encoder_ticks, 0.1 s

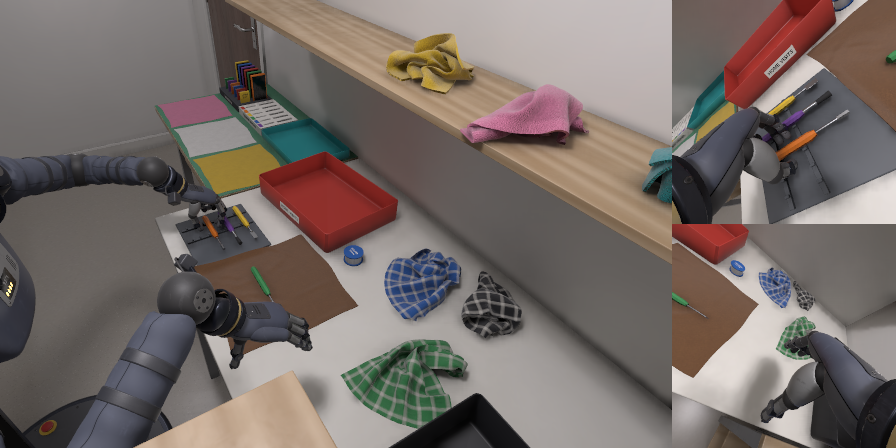R joints 71 69 -56 118 67 -79 41, 519 -301 952, 0 0 -100, 100 8 0, 96, tips 15 -12 123, 21 106 124, 4 106 125, -13 107 122, -28 104 102. L joints 42 54 -45 122 37 -87 57, 513 248 827, 0 0 -100, -99 -12 0, 32, tips 15 -23 124, 24 -71 125, 6 -69 125, -10 -41 66, -22 -39 60. Torso joints 587. Base. Camera 429 -760 1588, 33 71 -62, 91 -42 1
2855,2831,1412,3387,2813,1144,2512,96,15,-12,123,21,106,124,4,106,125,-13,107,122,-28,104,102,2522,2659,1541,3436,2468,1060,2697,32,15,-23,124,24,-71,125,6,-69,125,-10,-41,66,-22,-39,60,587,0,0,2048

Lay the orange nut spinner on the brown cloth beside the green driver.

2855,2830,1411,3386,2812,1144,2512,96,15,-12,123,21,106,124,4,106,125,-13,107,122,-28,104,102,2522,2659,1541,3434,2469,1061,2697,29,15,-26,124,24,-67,125,6,-66,126,-10,-41,66,-22,-40,60,587,0,0,2048
